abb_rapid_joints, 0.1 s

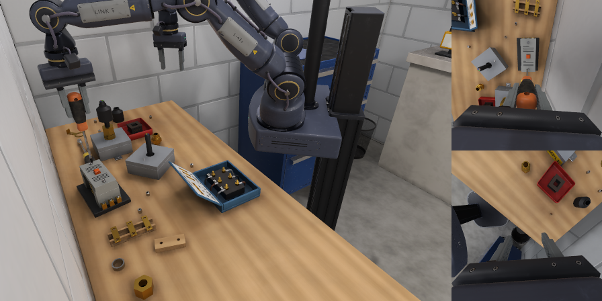R joints -8 46 37 81 -42 79 144, 481 1 1077, 0 0 -100, 100 0 0, 62. L joints 10 44 -23 44 -2 86 -72, 571 461 1096, 0 0 -100, 71 70 0, 32. Torso joints 577. Base. Camera 68 1092 1425, 16 -83 -53, -98 -19 0
T_ROB_R: MoveAbsJ [-8.4,45.9,36.9,80.8,-42.1,78.9,144.3], vmax, fine, tool0;
T_ROB_R: g_MoveTo 61.7;
T_ROB_L: MoveAbsJ [10.0,43.5,-23.4,44.2,-1.9,85.7,-71.7], vmax, fine, tool0;
T_ROB_L: g_MoveTo 31.8;
Set_torso [577.2];
Set_base [0.0,0.0,0.0];

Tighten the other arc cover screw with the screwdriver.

T_ROB_R: MoveAbsJ [-8.4,46.0,36.9,80.7,-42.1,78.9,144.3], vmax, fine, tool0;
T_ROB_L: MoveAbsJ [10.0,43.8,-23.4,44.6,-1.9,85.1,-71.7], vmax, fine, tool0;
T_ROB_L: g_MoveTo 0.2;
